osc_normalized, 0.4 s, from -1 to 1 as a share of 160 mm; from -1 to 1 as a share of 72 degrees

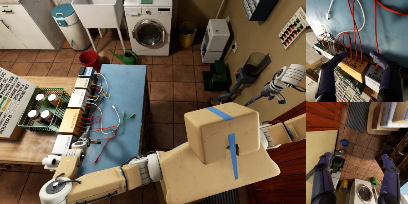R 227 -438 266, 0 0 -100, 0 100 0, 126, tips 0 -74 146, 0 74 147. L 347 570 111, 62 4 -78, -75 32 -58, 55, tips 0 42 146, 0 -30 147. Base. Camera -54 227 1077, 47 -9 -88, -24 -97 -3

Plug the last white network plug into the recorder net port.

[0.002, -0.002, -0.001, 0.000, 0.000, 0.000, -1.00, 0.000, 0.000, 0.000, 0.000, 0.000, 0.000, 0.222, -0.275, -0.022, -0.018, -0.051, -0.117, 0.57, 0.000, -0.099, 0.000, 0.000, 0.040, 0.001, 0.000, 0.000, 0.000]
